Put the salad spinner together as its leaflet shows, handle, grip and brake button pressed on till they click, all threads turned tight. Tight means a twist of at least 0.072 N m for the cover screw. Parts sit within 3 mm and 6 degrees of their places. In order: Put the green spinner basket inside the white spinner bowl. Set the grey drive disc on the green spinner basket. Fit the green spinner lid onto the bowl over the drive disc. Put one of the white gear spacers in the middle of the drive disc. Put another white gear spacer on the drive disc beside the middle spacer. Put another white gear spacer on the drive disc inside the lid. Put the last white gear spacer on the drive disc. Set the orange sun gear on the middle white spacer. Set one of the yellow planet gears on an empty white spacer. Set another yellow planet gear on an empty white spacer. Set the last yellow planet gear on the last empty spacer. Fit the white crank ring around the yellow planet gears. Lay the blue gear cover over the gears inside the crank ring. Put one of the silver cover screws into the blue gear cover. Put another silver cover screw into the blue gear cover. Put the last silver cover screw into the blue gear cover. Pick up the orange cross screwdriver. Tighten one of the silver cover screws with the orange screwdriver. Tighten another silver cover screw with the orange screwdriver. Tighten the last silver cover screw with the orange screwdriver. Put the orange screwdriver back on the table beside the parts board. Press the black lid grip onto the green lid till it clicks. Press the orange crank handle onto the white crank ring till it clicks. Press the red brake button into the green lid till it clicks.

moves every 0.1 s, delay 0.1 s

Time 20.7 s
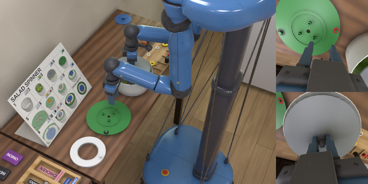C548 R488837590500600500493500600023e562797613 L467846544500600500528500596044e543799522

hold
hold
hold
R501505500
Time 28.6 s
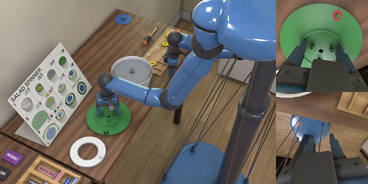C548 R540846590500600500507500600040e619799584 L460864536500600500599500511080e532795502

hold
L500500500500500500460
L500500500500500500460
L500500500500500500460
hold
L500500500500500500460
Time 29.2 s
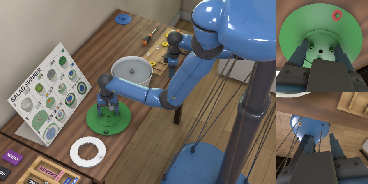C548 R540846590500600500507500600040e619799584 L460864536500600500599500511062e532795502

L500500500500500500490
L500500500500500500490
L500500500500500500490
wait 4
L500496500
L500491500
L501477501500498500500
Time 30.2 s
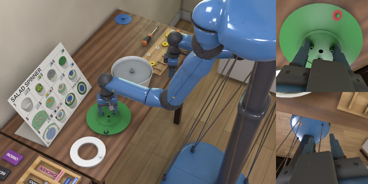C548 R540846590500600500507500600040e619799584 L460862536500600500599500511062e532795501

L502462503500496500500
L503449506500492500500
L506442510500486500500
L509443516501478501500
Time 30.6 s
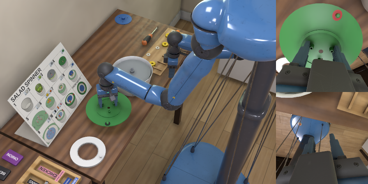C548 R540846590500600500507500600040e619799584 L462842538499600500597501524062e532795502

L511449522502469502500
L513462527505463503500
L514473530506459504500
L516482531507457502500
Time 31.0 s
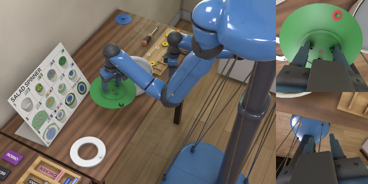C548 R540846590500600500507500600040e619799584 L467825549493600504571502571062e533795505

L516486532508456500500
L516489531507456499500
L516490531507457497500
L516492531507457496500
